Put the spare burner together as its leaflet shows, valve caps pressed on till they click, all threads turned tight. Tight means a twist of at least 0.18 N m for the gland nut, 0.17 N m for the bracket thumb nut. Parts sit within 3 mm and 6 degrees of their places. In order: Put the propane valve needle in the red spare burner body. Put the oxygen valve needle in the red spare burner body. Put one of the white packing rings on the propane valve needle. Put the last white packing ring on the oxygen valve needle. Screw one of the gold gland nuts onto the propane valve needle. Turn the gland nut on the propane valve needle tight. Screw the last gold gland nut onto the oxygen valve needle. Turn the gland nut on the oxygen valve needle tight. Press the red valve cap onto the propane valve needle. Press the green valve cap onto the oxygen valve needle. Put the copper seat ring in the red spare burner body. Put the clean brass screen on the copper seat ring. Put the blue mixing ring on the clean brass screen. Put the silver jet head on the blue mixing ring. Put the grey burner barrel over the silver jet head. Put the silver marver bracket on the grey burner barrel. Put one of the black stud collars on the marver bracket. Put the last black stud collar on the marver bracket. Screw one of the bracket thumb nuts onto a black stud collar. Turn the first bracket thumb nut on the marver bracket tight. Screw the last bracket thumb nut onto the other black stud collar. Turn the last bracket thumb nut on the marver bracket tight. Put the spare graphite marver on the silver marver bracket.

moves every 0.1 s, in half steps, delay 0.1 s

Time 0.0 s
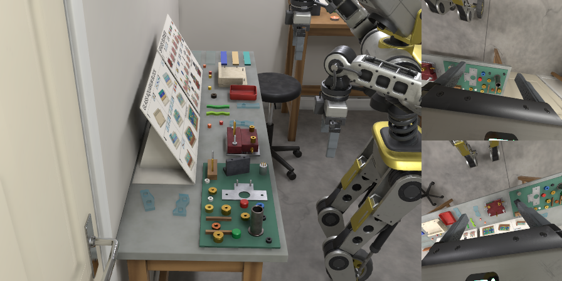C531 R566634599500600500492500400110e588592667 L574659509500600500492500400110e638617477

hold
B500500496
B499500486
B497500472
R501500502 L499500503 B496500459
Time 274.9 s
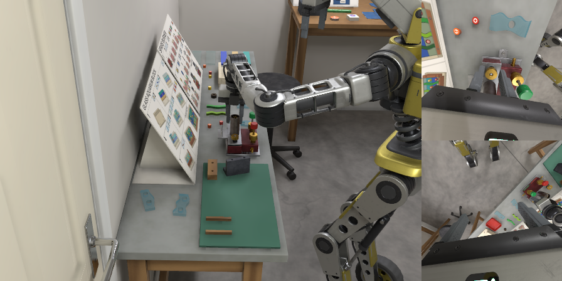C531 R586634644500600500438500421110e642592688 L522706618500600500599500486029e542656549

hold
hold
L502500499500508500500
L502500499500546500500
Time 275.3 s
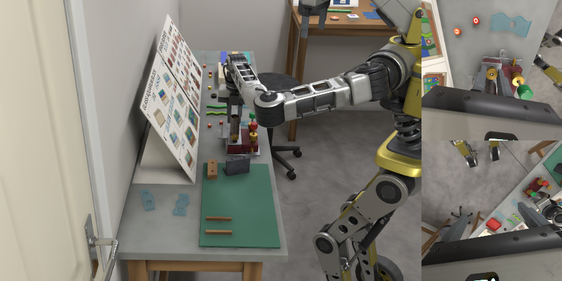C531 R586634644500600500438500421110e642592688 L521706618500600500599500485022e542656549

L502500499500586500500e499490496
L502500499500606500500
L500500500500610500500
L500500500500610500500
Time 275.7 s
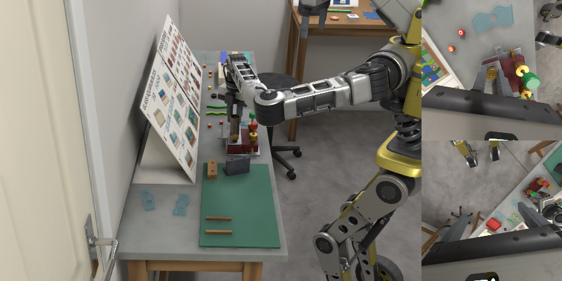C531 R586634644500600500438500421110e642592688 L521706618500600500572500430022e542655548

L500500500500608500500
L500500500500608500500e498490501
L500500500500608500500
L500500500500610500500
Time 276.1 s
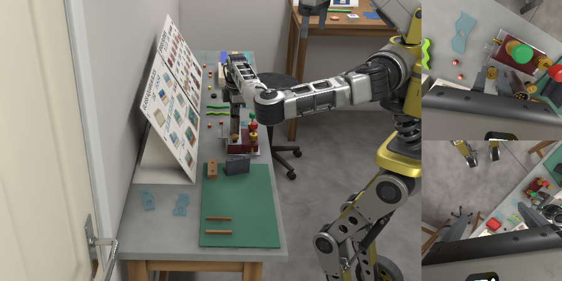C531 R586634644500600500438500421110e642592688 L522706617500600500489500401022e542654548

L500500500500610500500
L501500502500608500500
L501500502500608500500e499492498
L501500502500610500500
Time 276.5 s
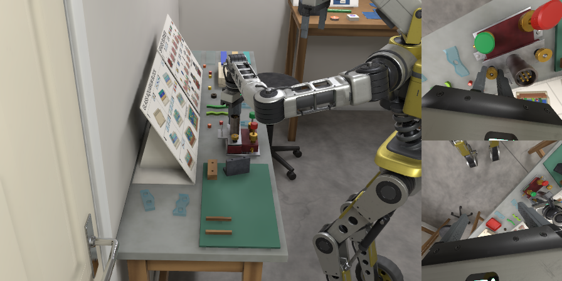C531 R586634644500600500438500421110e642592688 L521706617500600500427500431022e542653548

L501500502500610500500
L501500502500610500500
L501500502500610500500
L501500502502608499500e498490501
